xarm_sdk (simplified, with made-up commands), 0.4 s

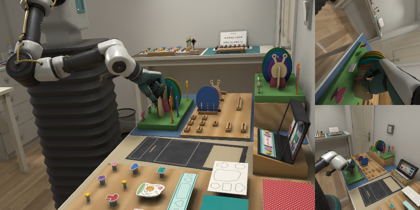R 429 -288 67, 48 -4 -88, 22 97 7, 0, tips 20 40 124, 21 53 124, 6 40 64, -10 38 59, -21 37 54. Base. Camera 606 -1265 383, -18 93 -31, 98 16 -9
arm.set_servo_cartesian([428.9, -288.2, 66.6, 175.3, 28.2, 164.8])
arm.set_gripper_position(0)
arm.move_thumb(20.3, 40.0, 123.5)
arm.move_index(21.5, 52.7, 124.2)
arm.move_middle(5.6, 40.2, 63.7)
arm.move_ring(-9.6, 37.7, 59.2)
arm.move_little(-21.1, 37.4, 54.2)
base.move(0.0, 0.0, 0.0)

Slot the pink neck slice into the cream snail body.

arm.set_servo_cartesian([428.8, -288.0, 62.0, 170.0, 33.3, 161.9])
arm.move_thumb(20.6, 48.5, 120.5)
arm.move_index(20.5, 44.5, 120.6)
arm.move_middle(5.6, 39.7, 64.5)
arm.move_ring(-9.8, 38.2, 59.3)
arm.move_little(-20.9, 37.7, 55.2)
